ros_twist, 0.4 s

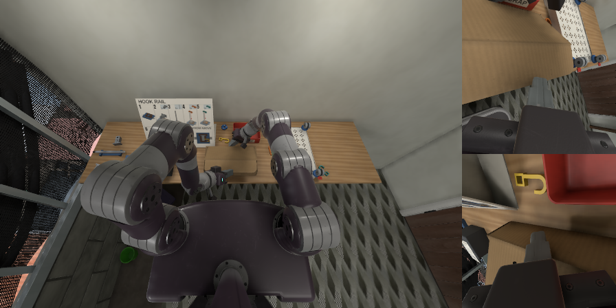R 553 1 70, -2 58 -81, 0 -81 -58, 0. L 333 4 163, 48 -65 -59, -42 -76 49, 0. Base. Head 0 60. Camera 10 0 906, 50 0 -87, 0 -100 0

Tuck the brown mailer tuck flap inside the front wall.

right_twist: {linear: {x: 0.000, y: 0.000, z: 0.000}, angular: {x: 0.00, y: 0.00, z: 0.00}}
right_gripper: {position: 0.000}
left_twist: {linear: {x: 0.033, y: 0.000, z: -0.044}, angular: {x: 0.00, y: 0.00, z: 0.00}}
left_gripper: {position: 0.000}
cmd_vel: {linear: {x: 0.000, y: 0.000}, angular: {z: 0.000}}
head: {pan: 0.00, tilt: 0.00}
